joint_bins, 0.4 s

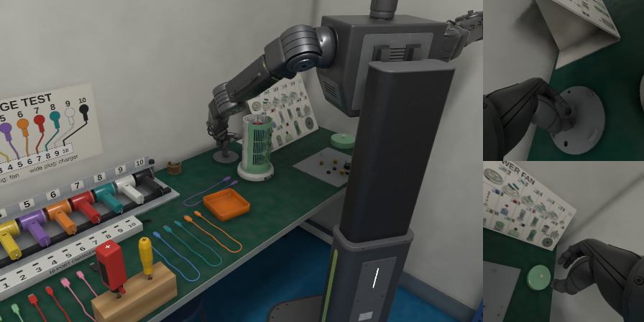R joints 101 64 -119 116 53 -48 62, 515 -254 1112, -3 0 -100, 99 12 -3, 28, tips 13 19 104, 20 59 105, 5 60 105, -8 34 55, -19 34 49. L joints 44 32 -77 39 106 -19 -45, 579 296 821, 0 0 -100, -91 42 0, 13, tips 13 -20 104, 13 -54 106, 5 -37 54, -8 -34 49, -18 -33 44. Torso joints 915. Base. Camera -853 611 1582, 85 -23 -48, -25 -97 2

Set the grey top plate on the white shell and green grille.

127 128 128 128 127 128 128 89 128 128 128 128 128 128 128 128 128 128 128 128 128 128 128 166 171 90 203 89 119 194 0 128 127 128 127 127 129 128 128 127 128 127 127 128 127 128 129 128 128 128
